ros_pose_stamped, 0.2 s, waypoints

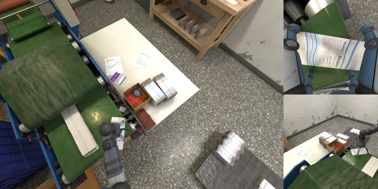R 216 197 825, 0 1 -100, -97 25 1, 150, tips 0 -99 139, 98 0 139, 1 98 139, -97 1 139. Base. Camera 252 22 1637, 33 14 -93, 39 -92 0
pose: {position: {x: 0.2161, y: 0.1972, z: 0.8250}, orientation: {x: -0.611, y: 0.792, z: 0.004, w: 0.000}}
gripper: {position: 0.1501}
thumb: {thumb_x: 0.0000, thumb_y: -0.0986, thumb_z: 0.1386}
index: {index_x: 0.0981, index_y: 0.0001, index_z: 0.1393}
middle: {middle_x: 0.0005, middle_y: 0.0977, middle_z: 0.1394}
ring: {ring_x: -0.0974, ring_y: 0.0010, ring_z: 0.1394}
base: {forward: 0.0000, left: 0.0000, turn_left: 0.000}

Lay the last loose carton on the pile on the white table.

pose: {position: {x: 0.2168, y: 0.1954, z: 0.8230}, orientation: {x: -0.696, y: 0.718, z: 0.004, w: 0.000}}
thumb: {thumb_x: 0.0000, thumb_y: -0.0980, thumb_z: 0.1390}
middle: {middle_x: 0.0015, middle_y: 0.0959, middle_z: 0.1403}
ring: {ring_x: -0.0967, ring_y: 0.0016, ring_z: 0.1399}
base: {forward: 0.0007, left: 0.0001, turn_left: 0.000}
